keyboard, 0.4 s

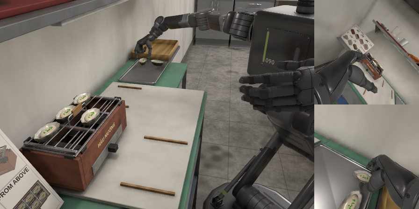R -90 499 1481, -5 92 -39, -99 0 13, 36, tips 15 12 124, 15 82 126, 6 44 74, -10 40 66, -21 39 60. L 206 193 464, -58 23 78, 79 -7 61, 96, tips 15 12 123, 21 -106 124, 4 -106 125, -13 -107 122, -28 -104 102. Base. Camera 1397, -1 49 87, 100 1 0

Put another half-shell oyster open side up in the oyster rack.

R> d1 f17 s1
